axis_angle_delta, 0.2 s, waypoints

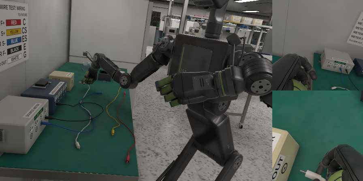R 282 -756 41, 62 9 -78, -49 -73 -48, 2, tips 18 34 107, 18 56 108, 7 45 64, -10 43 57, -22 41 52. L 419 203 335, -11 -81 -58, -98 19 -8, 14, tips 17 -27 107, 18 -67 108, 6 -44 74, -10 -40 66, -21 -39 60. Base. Camera 831 623 512, -56 -77 -31, -83 55 13

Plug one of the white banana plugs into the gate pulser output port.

right position: 1.7 -0.9 -1.0; rotation: 0.27 -0.50 0.82 4.5; gripper: 0.0; thumb: 0.1 0.5 -0.3; index: 0.2 -0.9 -0.5; middle: 0.0 0.0 -0.1; ring: 0.0 0.0 0.0; little: 0.1 0.0 0.0
left position: 0.0 0.0 0.0; gripper: 1.4; thumb: 0.0 0.0 0.0; index: 0.0 0.0 0.0; middle: 0.0 0.0 0.0; ring: 0.0 0.0 0.0; little: 0.0 0.0 0.0
base: 0.0 0.0 0.0
